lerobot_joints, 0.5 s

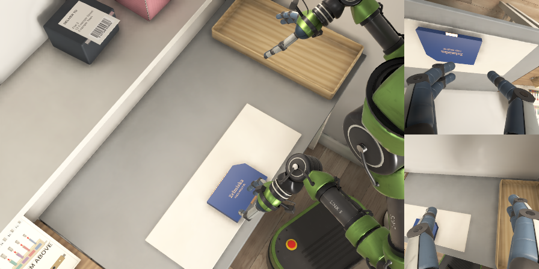R joints -12 7 108 57 -90 64, 568 19 356, 56 44 -70, 57 -82 -7, 126, tips 0 -75 146, 12 74 147, -12 74 147. L joints -2 -39 117 -51 -84 -42, 256 339 150, 39 27 -88, -46 88 6, 59, tips 0 38 145, 12 -38 147, -12 -37 147. Torso joints 824. Base. Camera -38 660 1457, 38 -23 -90, -56 -82 -3
{"right_j1.pos": -11.6, "right_j2.pos": 7.3, "right_j3.pos": 107.6, "right_j4.pos": 56.8, "right_j5.pos": -89.8, "right_j6.pos": 64.2, "right_grip.pos": 100, "right_thumb_x.pos": 0.0, "right_thumb_y.pos": -74.9, "right_thumb_z.pos": 145.6, "right_index_x.pos": 11.5, "right_index_y.pos": 73.6, "right_index_z.pos": 146.7, "right_middle_x.pos": -11.5, "right_middle_y.pos": 73.6, "right_middle_z.pos": 146.7, "left_j1.pos": -2.2, "left_j2.pos": -39.1, "left_j3.pos": 117.0, "left_j4.pos": -51.1, "left_j5.pos": -83.8, "left_j6.pos": -41.8, "left_grip.pos": 46, "left_thumb_x.pos": 0.0, "left_thumb_y.pos": 38.1, "left_thumb_z.pos": 145.4, "left_index_x.pos": 11.5, "left_index_y.pos": -37.8, "left_index_z.pos": 146.7, "left_middle_x.pos": -11.5, "left_middle_y.pos": -37.4, "left_middle_z.pos": 146.8, "t1.pos": 823.9, "forward.pos": 0.0, "left.pos": 0.0, "turn_left.pos": 0.0}

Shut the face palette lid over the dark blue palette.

{"done": true}
